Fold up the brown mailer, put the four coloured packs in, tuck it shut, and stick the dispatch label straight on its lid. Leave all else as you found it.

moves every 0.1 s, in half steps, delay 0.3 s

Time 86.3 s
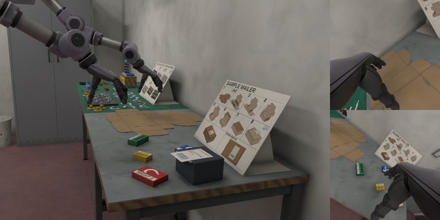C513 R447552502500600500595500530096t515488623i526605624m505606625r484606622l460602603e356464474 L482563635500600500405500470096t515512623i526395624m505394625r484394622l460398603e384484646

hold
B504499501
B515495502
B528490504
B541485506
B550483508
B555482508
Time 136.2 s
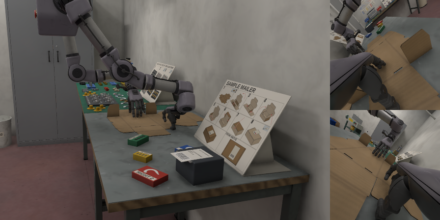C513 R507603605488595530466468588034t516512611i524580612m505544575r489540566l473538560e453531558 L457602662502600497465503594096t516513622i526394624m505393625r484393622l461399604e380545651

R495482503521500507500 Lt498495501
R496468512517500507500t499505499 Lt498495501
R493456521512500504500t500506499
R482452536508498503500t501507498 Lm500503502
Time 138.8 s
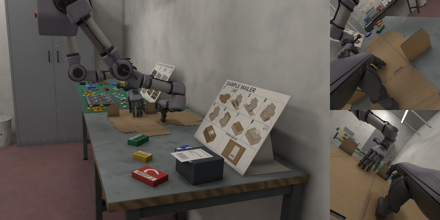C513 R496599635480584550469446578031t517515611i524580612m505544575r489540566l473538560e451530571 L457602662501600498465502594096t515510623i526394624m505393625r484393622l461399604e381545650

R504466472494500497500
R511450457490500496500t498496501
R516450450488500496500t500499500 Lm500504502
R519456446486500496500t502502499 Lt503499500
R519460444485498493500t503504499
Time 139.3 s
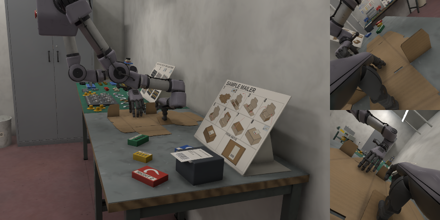C513 R497594632481586548469449580037t512510612i524580612m505544575r489540566l473538560e447533568 L457602662502600498465503594096t515509623i526394624m505393625r484393622l461399604e381545650

R511474459488498496500 Lm500504502
R505488481 Lt503498501
Rt501501500
hold
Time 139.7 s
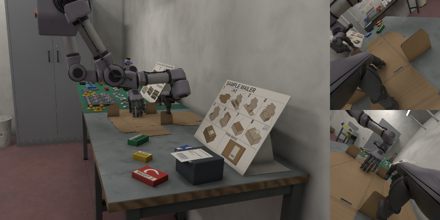C513 R501585620485591538466459585035t514512611i524580612m505544575r489540566l473538560e444536562 L457602662501600498465502594096t515510623i526394624m505393625r484393622l461399604e381545650

hold
Lm500505502
R498502498 Lt504499500
R496502497
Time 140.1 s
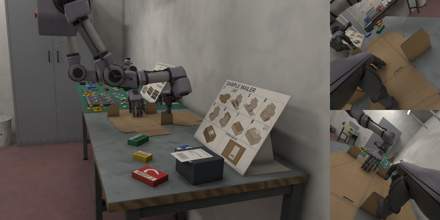C513 R501584619485591538466460585033t515513611i524580612m505544575r489540566l473538560e444536561 L457602662501600498465502594096t515510623i526394624m505393625r484393622l461399604e381545650

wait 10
Lt503498501
hold
hold
hold
hold
Lm500505503
hold
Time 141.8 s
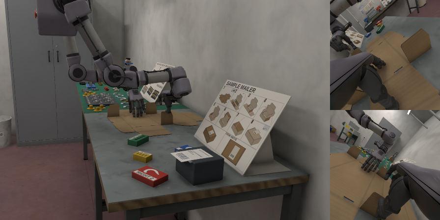C513 R501584619485591538466460585033t515513611i524580612m505544575r489540566l473538560e444537561 L457602662502600498465503594096t516510623i526394624m505393625r484393622l461399604e381545650

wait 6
Lt502499500m500506502
hold
hold
hold
hold
hold
Lt502498501
hold
hold
Lt502498500
hold
hold
Lt502497501
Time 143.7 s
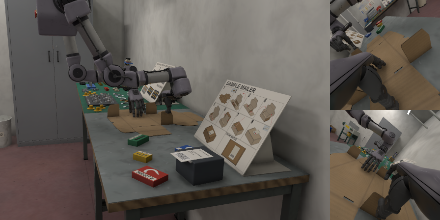C513 R501584619485591538466460585033t515513611i524580612m505544575r489540566l473538560e444537561 L457602662502600498465503594096t515510623i526394624m505394625r484393622l461399604e381545650

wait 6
Lt502498500
hold
Lt503497501
Lt502498501
hold
hold
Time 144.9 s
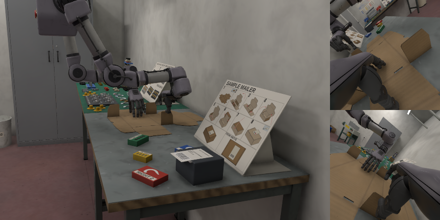C513 R501584619485591538466460585033t515513611i524580612m505544575r489540566l473538560e444537561 L457602662502600498465503594096t515510623i526394624m505393625r484393622l461399604e381545650

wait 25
Lt503499500
R496504477
R490508436496500499500 Lm500507503
R484512400492500497500
R481512392492500497500
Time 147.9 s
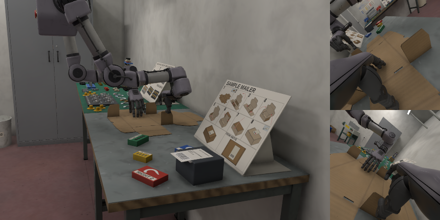C513 R501584619485591538466460585033t515513611i524580612m505544575r489540566l473538560e444537561 L457602662502600498465503594096t515510623i526394624m505393625r484393622l461399604e381545650

R479516393494500497500
R474522397494500499500 Lt502498500
R469532404492500499500 Lt502498501
R460540406492500499500 Lt502497501
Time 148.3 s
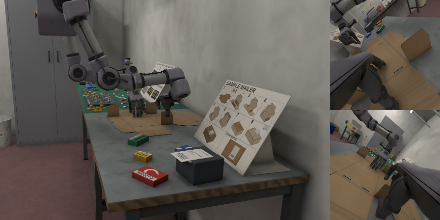C513 R499586602487593534466464587033t515513611i524580612m505544575r489540566l473538560e439539547 L457602662502600498465503594096t516510623i526394624m505393625r484393622l461399604e381545650

R464548423494500499500 Lm500507502
R473556451496500499500
R487552478 Lm500506502
R493538493498500500500 Lt502497501
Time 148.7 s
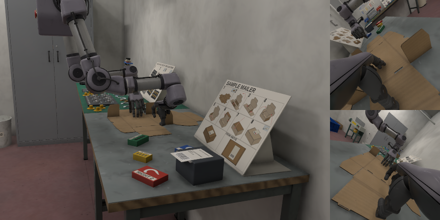C513 R493593580488595529465469588033t515513611i524580612m505544575r489540566l473538560e433539530 L457602662502600498465503594096t516510623i526394624m505394626r484393622l461399604e381545650

R498522500
R497510506
R494506511
R492506515t499499501
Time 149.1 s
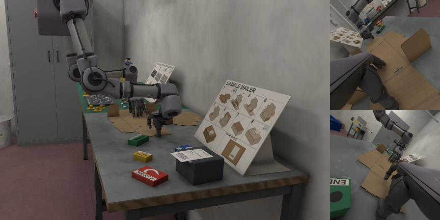C513 R489603574489595527465470589033t516513611i524580612m505544575r489540566l473538560e431539528 L457602662502600498465503594096t515510623i526394624m505394625r484393622l461399604e381545650

R492506513t499499501
R492506509
R493506507t499499501 Lm500505502
Rt498500501
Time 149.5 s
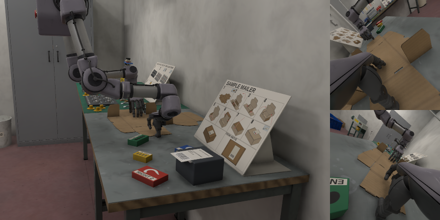C513 R489604575490596526465472589033t516514610i524580612m505544575r489540566l473538560e430540530 L457602662502600498465503594096t515511623i526394624m505394625r484393622l461399604e381545650

hold
Lm500504503
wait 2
Rt498501501 Lt502498500
R495504505506500503500
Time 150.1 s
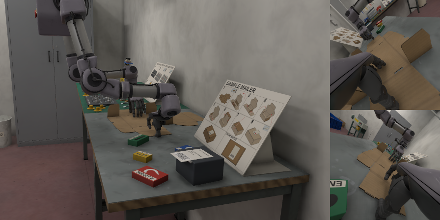C513 R489603575490596526465472590034t516512611i524580612m505544575r489540566l473538560e430540530 L457602661502600498465503594096t515511623i526394624m505394625r484393622l461399604e381545650

R495500503514500504500
R496494501519500507500t499502501
R498488502521500507500 Lt502497501
R497484504519498507500
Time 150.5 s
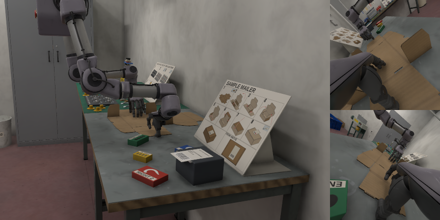C513 R489603575489596526465472589034t515512611i524580612m505544575r489540566l473538560e430540530 L457602662502600498465503594096t516510623i526394624m505394625r484393622l461399604e381545650

R497480506519500507500
R494474509517500507500t500505499 Lm500504502
R491466517512498504500
R487460528508498503500t500507498 Lm500503502
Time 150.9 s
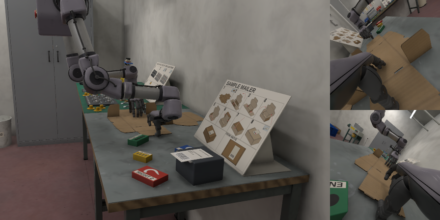C513 R488600575484591539467458584036t515510613i524580612m505544575r489540566l473538560e433538527 L457602662502600498465503594096t515511623i526394624m505394625r484393622l461399604e381545650

R484460538506500503500t500508498
R480468545506500503500t500508498 Lt501496501m500502502
R478478549 Lm500501502
R481490543t500505500
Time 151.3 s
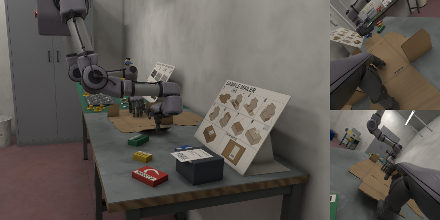C513 R488592577483588544468453582036t515511612i524580612m505544575r489540566l473538560e432537524 L457602661502600497465503594096t516512622i526394624m505395625r484393622l461399604e381545650

R485500528t500502502 Lm500501502
R493508505
R505512479t500499502
R512520463t500499501
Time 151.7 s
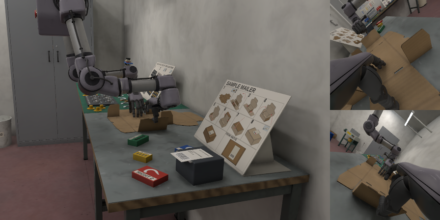C513 R485587585482588545468452581029t515518609i524580612m505544575r489540566l473538560e429539525 L457602662502600498465503594096t515510623i526394624m505394625r484393622l461399604e381545650

R514524462t500498501
R514522464
R512514461t500498500
R512504465 Lm500504502
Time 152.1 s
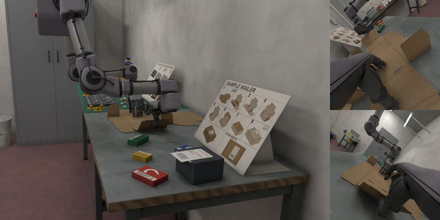C513 R486590581482587546468450581031t515516611i524580612m505544575r489540566l473538560e430538524 L457602662501600498465502594096t515509623i526394624m505393625r484393622l461399604e381545650

R505500481498500500500
hold
hold
hold
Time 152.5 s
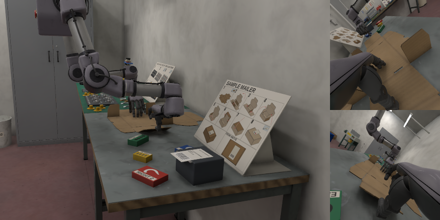C513 R489593574482587546468450581033t515514611i524580612m505544575r489540566l473538560e434536522 L457602662501600498465502594096t515510623i526394624m505393625r484393622l461399604e381545650

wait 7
Lm500504502
hold
hold
hold
hold
hold
hold
Lm500505502
Lm500505503
hold
hold
hold
hold
Lm500505502
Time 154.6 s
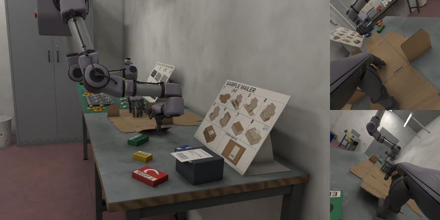C513 R489593574482587546468451581033t515514611i524580612m505544575r489540566l473538560e434536522 L457602662502600498465503594096t515510623i526394624m505393625r484393622l461399604e381545650

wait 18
R458486499490500496500
R416474505483500493500
R391484513485500493500
R395500524488500496500
R409522538492500497500
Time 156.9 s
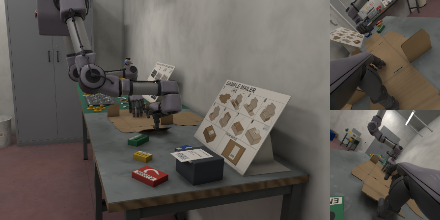C513 R484591574483589542467455583033t515514611i524580612m505544575r489540566l473538560e430536520 L457602662501600498465503594096t516510623i526394624m505393625r484393622l461399604e381545650

R426536547492500497500 Lm500506501
R451550539494500499500
R476556520
R491546507 Lm500506502
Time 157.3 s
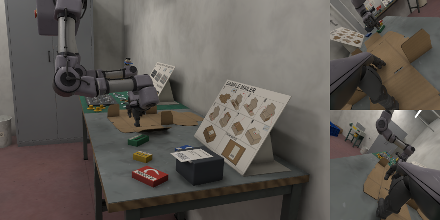C513 R463593580487593534466464587033t515514611i524580612m505544575r489540566l473538560e409539516 L457602662502600498465503594096t515510623i526394624m505394625r484393622l461399604e381545650

R496528501 Lm500506503
R497512504
R494506509t500499500
R492506513500500500500t500498501
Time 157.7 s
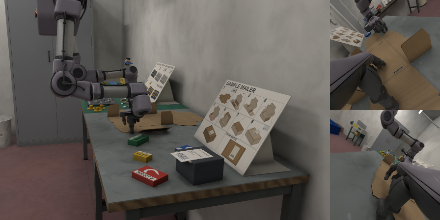C513 R458603584487594532466465587033t515514611i524580612m505544575r489540566l473538560e402543526 L457602662501600499465502594096t515510623i526394624m505393624r484393622l461399604e381545650

R492506511 Lm500506503
R492506509
hold
R493506507 Lm500505503
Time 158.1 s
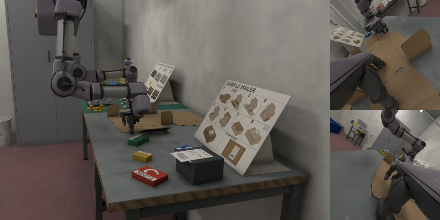C513 R458603585488594531465467588033t516513610i524580612m505544575r489540566l473538560e401543528 L457602662501600498465502594096t516511623i526394624m505394625r484393622l461399604e381545650

hold
Rt499501501 Lm500504503
Lm500504503
Rt499502501
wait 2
R495500503512500504500t499503501 Lm500503503
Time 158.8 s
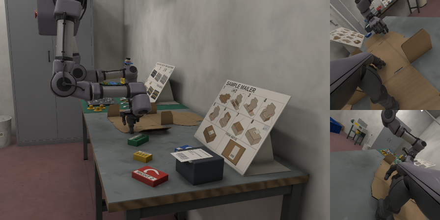C513 R457603586488595530465468588035t515512611i524580612m505544575r489540566l473538560e401544529 L457602662502600497465503594096t516511623i526394624m505394625r484393622l461399604e381545650

R496494501519500507500
R496488501521500509500
R495480503519500509500t500505500 Lm500503502
R494466511515500507500 Lt500498500
R490456523512500504500t501507498
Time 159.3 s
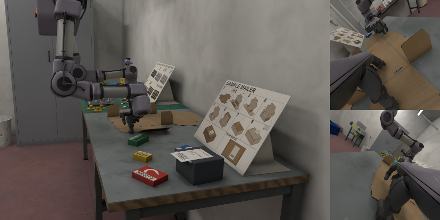C513 R457602586486593535466462586035t515511612i524580612m505544575r489540566l473538560e402543527 L457602662502600497465503594096t516510623i526394624m505394626r484393622l461399604e381545650

R483452540510500504500 Lt500497501
R479452555t500508498 Lt501496501m500501501
R473468567t499507499
R467488576 Lm500498501
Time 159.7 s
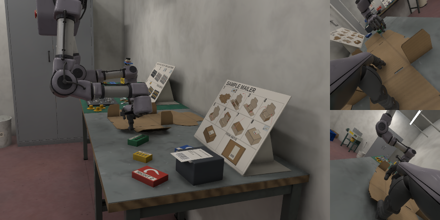C513 R457597586483589543468454583037t515510613i524580612m505544575r489540566l473538560e403542522 L457602662502600497465503594096t515511623i526394624m505395626r484393622l461399604e381545651

R467508576506500503500t497501502 Lm500497501
R468522572506500503500t497494503
R474530559508500503500t498494503 Lm500498502
R478542549508500501500t499495502 Lt502499501m500499502
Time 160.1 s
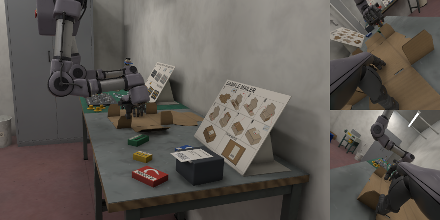C513 R452586599482587545468452581023t518523607i524580612m505544575r489540566l473538560e397544532 L458602662502600498465503593096t515510623i526394624m505396625r484393622l461399604e381545650

R485548532506500501500t499495502
R491544519504500503500
R495528505t500498501 Lt502500500m500499501
R496512499502500500500 Lt502501499m500498501
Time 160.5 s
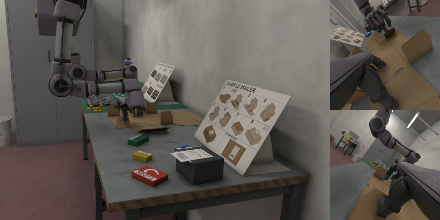C513 R447593613481585549469447579031t514515611i524580612m505544575r489540566l473538560e393545548 L457602662502600498464502593096t515508623i526394624m505394625r484393622l461399604e381545650

Rt500497501
Lt503500500
Rt501496501 Lm500497501
hold
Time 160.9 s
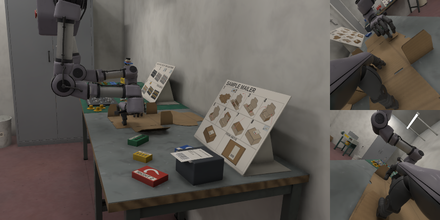C513 R446598615480584551469445578032t515515611i524580612m505544575r489540566l473538560e394546550 L457602662502600498465502593096t515508623i526394624m505395625r484393622l461399604e381545650

Rt501495501 Lm500496501
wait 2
Lm500496501
Rt501495502
R495504495 Lm500495501
R499486482498500500500
R505462466492500499500
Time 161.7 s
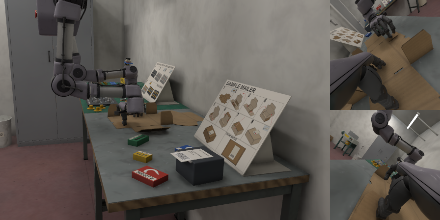C513 R446599616480584551469446578032t515514610i524580612m505544575r489540566l473538560e394546551 L457602662502600498465502594096t515508623i526394624m505395625r484393622l461399604e381545650

R514450454488500496500 Lt503501500
R517452448486500496500t500500499
R517458444486500496500t499503499
R517464446486500496500
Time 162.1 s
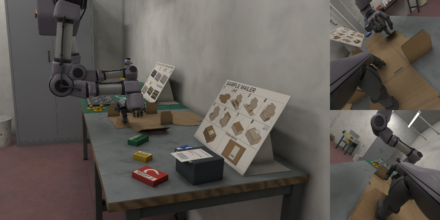C513 R447593611481586547468449580037t516510612i524580612m505544575r489540566l473538560e393545548 L457602662502600498465502594096t515508623i526394624m505394626r484393622l461399604e381545650

R512476463490500496500t499503499
Lm500495500
R499500496
hold
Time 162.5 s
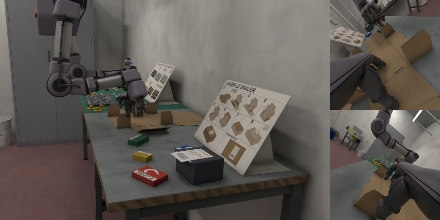C513 R452585600485591538467459585034t515512611i524580612m505544575r489540566l473538560e394545538 L457602662502600498465502594096t516508623i526394624m505394626r484393622l461399604e381545650

hold
hold
hold
hold
hold
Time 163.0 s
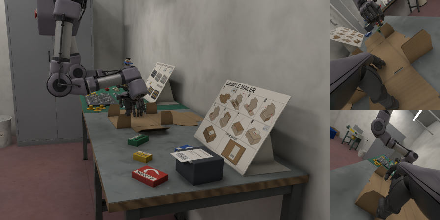C513 R452584600485591538467459585033t515514611i524580612m505544575r489540566l473538560e394544536 L457602662502600499465502594096t516508623i526394624m505394625r484393622l461399604e381545650

hold
hold
hold
hold
hold
hold
Lt502500500
hold
hold
hold
hold
hold
hold
hold
hold
Lm500496501
hold
hold
hold
hold
hold
Lt501500500
hold
hold
hold
hold
hold
hold
hold
hold
hold
hold
Lm500495501
hold
hold
Lt502500500
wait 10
Lm500496500
hold
hold
hold
hold
hold
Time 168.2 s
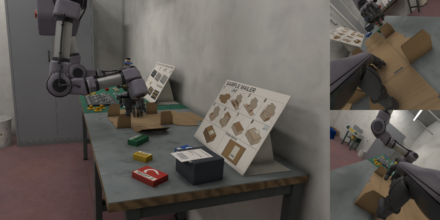C513 R452584600485591538467459585033t515514611i524580612m505544575r489540566l473538560e394544536 L457602662502600498464502593096t516508623i526394624m505393625r484393622l461399604e381545650

hold
Lm500496501
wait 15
Lm500496502
hold
hold
Lm500496501
hold
L491524494505498505500
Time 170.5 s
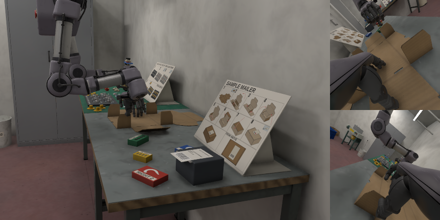C513 R452584600485591538467459585033t515514611i524580612m505544575r489540566l473538560e394544536 L457602662502600498465503593096t516508623i526394624m505393626r484393622l461399604e381545650

Lm500496500
hold
hold
hold
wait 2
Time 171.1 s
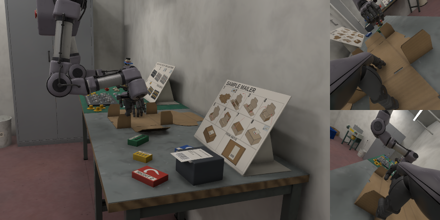C513 R452584600485591538467459585033t515514611i524580612m505544575r489540566l473538560e394544536 L457602662502600498464502593096t516508623i526394624m505393626r484393622l461399604e381545650

hold
hold
hold
Lm500497500
hold
hold
Lm500497501
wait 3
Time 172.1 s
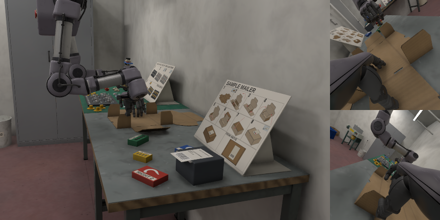C513 R452584600485591538467459585033t515514611i524580612m505544575r489540566l473538560e394544536 L457602662502600499464502593096t516508623i526394624m505393625r484393622l461399604e381545650

hold
hold
Lm500497502
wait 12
Lm500497500
hold
Lt503500500
hold
hold
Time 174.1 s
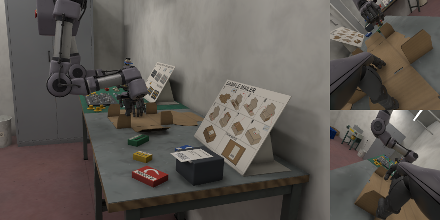C513 R452584600485591538467459585033t515514611i524580612m505544575r489540566l473538560e394544536 L457602662502600498464502593096t516508623i526394624m505393626r484393622l461399604e381545650

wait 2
R493484491486500496500t500501499i500498499 Lm500498502
R488472484475500490500t500504498i499495498
R482494485473502490500t500508498
R480526489477502492500t501504499i500496499
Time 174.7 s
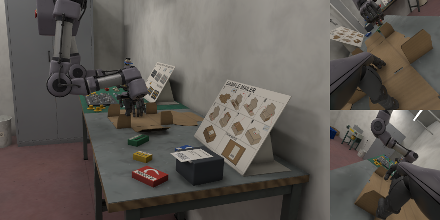C513 R452584600485591538467459585033t515514611i524580612m505544575r489540566l473538560e394544536 L457602662502600499464502593096t516508623i526394624m505393625r484393622l461399604e381545650

R485538493486500496500t501503499i500496499
R492540497t500504500i499495500
R497540495t500505499i500495498m500500499r500500499l500500499
R498536498t500499500i500499500r500500499l500500499 Lt502500501
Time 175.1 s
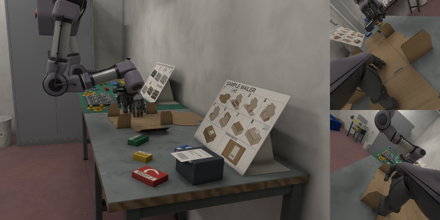C513 R449584597492597522465477591024t515520609i523575610m505544575r489540566l473538560e387544545 L457602662502600498464502593096t516508622i526394624m505394625r484393622l461399604e381545650

R499522496t500501500i500499500r500500501l500499500
Rt500504499i499494499m500500499r500500499l500500499
Rt501513496i499486494m500500498r500500497l500500498
Rt499500500i500501500m500500502r500500501l500500501
